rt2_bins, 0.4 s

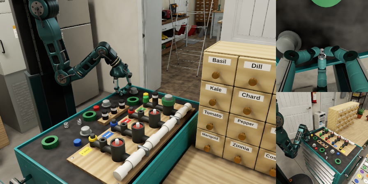R 316 239 8, 0 0 -100, -51 -86 0, 12, tips 0 -14 152, 12 7 152, -13 8 151. Base. Camera 1226 -330 504, -73 54 -42, 61 79 -4

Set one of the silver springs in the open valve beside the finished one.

0 151 123 150 128 128 126 255 128 128 128 128 128 128 128 128 128 128 128 128
